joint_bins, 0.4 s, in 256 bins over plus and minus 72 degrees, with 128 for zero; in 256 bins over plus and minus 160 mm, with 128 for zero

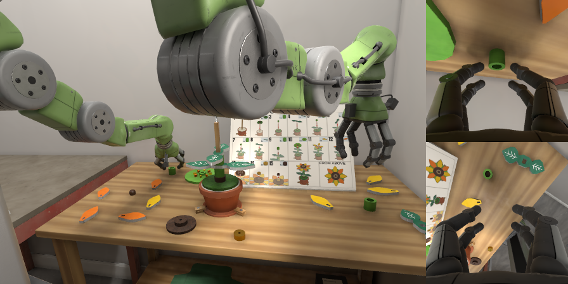R joints 23 8 61 38 130 135 -114, 540 -395 179, 0 0 -100, -77 -64 0, 54, tips 18 -35 147, 18 35 147, -18 35 147, -18 -34 146. L joints 2 18 25 40 -5 -54 -44, 717 285 45, 58 27 -77, -42 91 0, 45, tips 19 31 147, 18 -31 147, -18 -31 147, -18 31 147. Torso joints 727. Base. Camera -149 -307 402, 88 40 -26, 39 -92 -7

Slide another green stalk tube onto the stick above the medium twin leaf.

128 128 128 128 128 128 128 110 128 128 128 128 128 128 128 128 128 128 128 128 128 131 125 125 126 132 129 92 128 128 128 128 128 128 128 128 128 128 128 128 128 128 128 128
